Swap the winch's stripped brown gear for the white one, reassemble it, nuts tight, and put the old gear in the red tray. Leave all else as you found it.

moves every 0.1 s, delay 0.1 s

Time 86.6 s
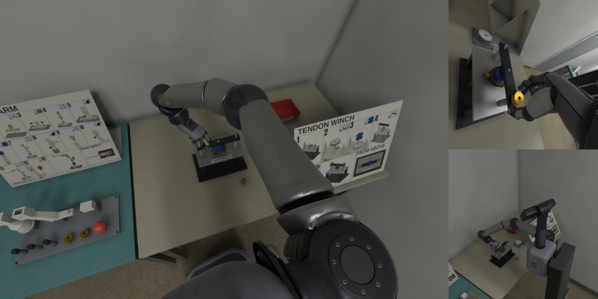C557 R477644347500600497579498439038t513514604i520565605m506564605r492534556e510571318 E476557

R501499499500573497500
R501499499500573497500
R500499499500574497500
R500499499500574498500
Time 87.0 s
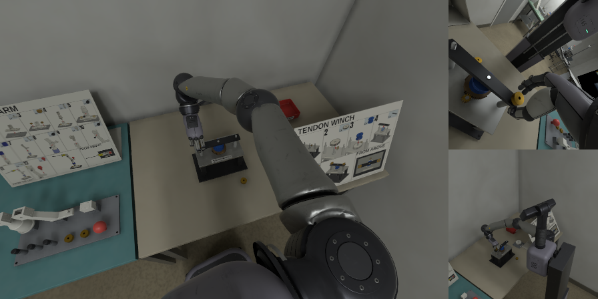C557 R477644347501600497511497401038t513514604i520565605m506564605r492534556e516576320 E476557

R500498499500574498500e571489504
R500498499500574498500
R499498498500571499500
R499498498502558500500e555486491
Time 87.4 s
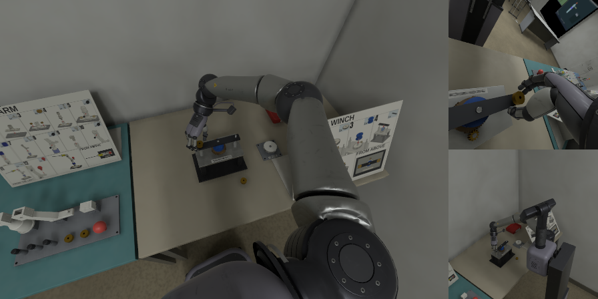C557 R477644347502600497434499425038t513514604i520565605m506564605r492534556e536573322 E476557

R499498497503542502500
R499498497503524502500
hold
hold
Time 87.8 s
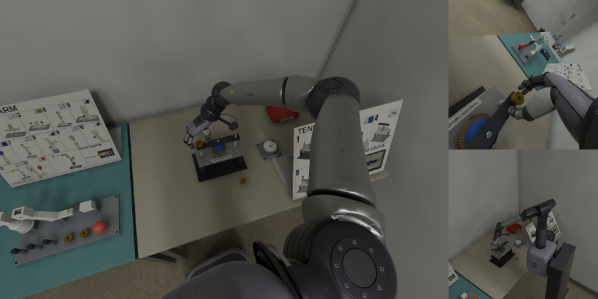C557 R477643347500600499407499462038t513514604i520565605m506564605r492534556e551568320 E476557

R499500499
hold
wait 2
R499499499501498499500t500504500i500497500m500496500
R499499499501497499500t500512500i500489500m500488500
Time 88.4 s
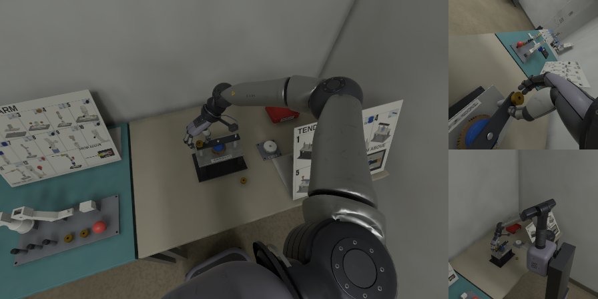C557 R477643347499600499407499463038t513514604i520565605m506564605r492534556e552568319 E476557

R499499499500495499500
R500499499500495500500t500503500i500497500m500498500
R500499499500494500500t500505499i499499500m499499499r500500499
R500499499500489500500t501513496i499497499m499495498r500500497
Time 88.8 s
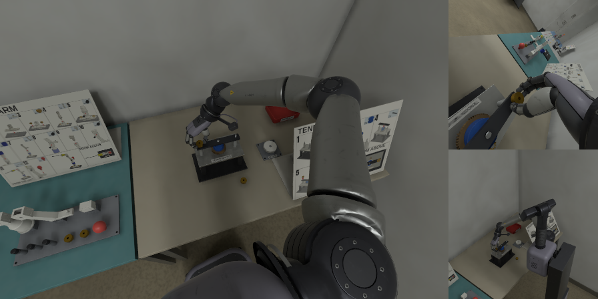C557 R477643347500600500409500459021t513522605i520556605m506555605r492534556e551568320 E476557

R499499499500471500500t502520493i498492498m499491497
R499499499500451500500m500491497
R498499499500435500500t500519494i499490497m500490496r500500498
R498499498500428500500t499518494r500500498
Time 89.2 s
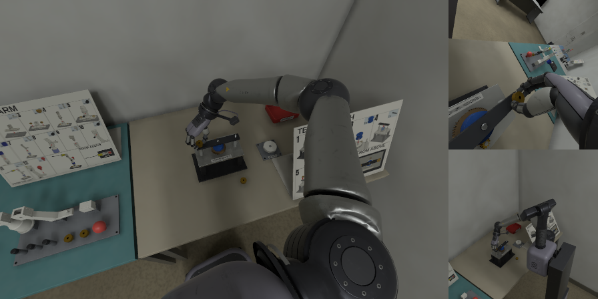C557 R477643347500600500422500437018t515525604i519556605m505555605r492534553e545571321 E476557

R499499498500425500500m500490496r500500498
R499499498500425500500r500500498
R499499498500425499500
R499499498500425499500i499492498r500500498
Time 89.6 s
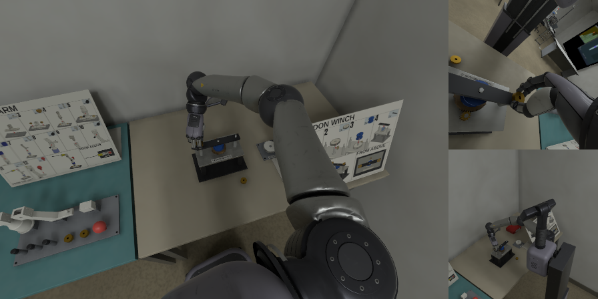C557 R477643347499600500491500400017t514525604i520555605m505555605r492534551e525575322 E476557

R499499498500425499500
R500499498500424499500
R500499498500424499500r500501499
R500499499501424499500
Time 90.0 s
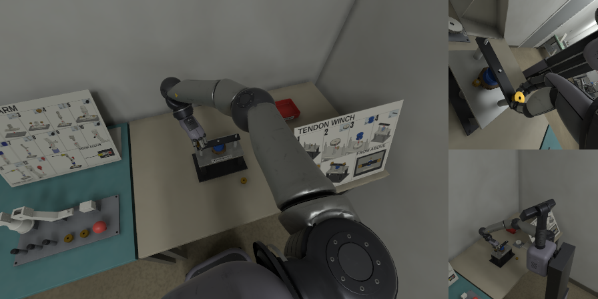C557 R477643347499600500567501426017t514525604i520554605m505555605r492534549e513574319 E476557

R500499499501424499500
R500499499501424499500t499519494r499501499
R500499499500424499500
R501499499500425499500
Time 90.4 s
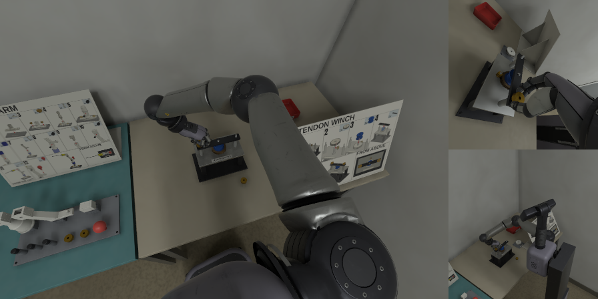C557 R477643347500600500600500501017t514525604i520554605m505555605r492535548e514566319 E476557

R501499499500425500500
R501500499500425500500
R501500499500425500500
R500500499500425500500
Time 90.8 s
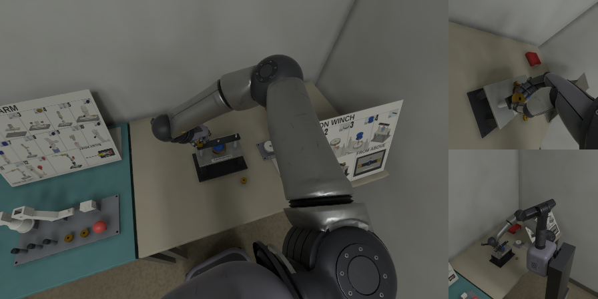C557 R477643347500600500566500575017t513524604i520553605m505554604r491536547e523557320 E476557

R500499499500426500500
R500499499500429500500
R501500499500448500500
hold
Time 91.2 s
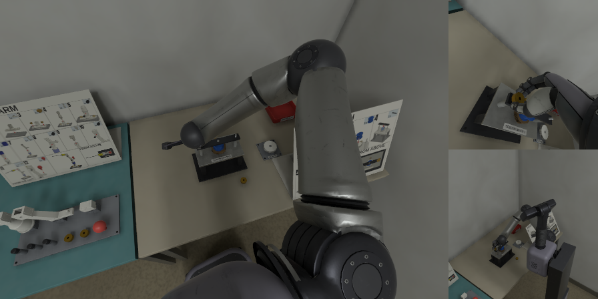C557 R477643347500600500490500599017t513524604i520553605m505554604r491536547e537551319 E476557

hold
hold
hold
hold
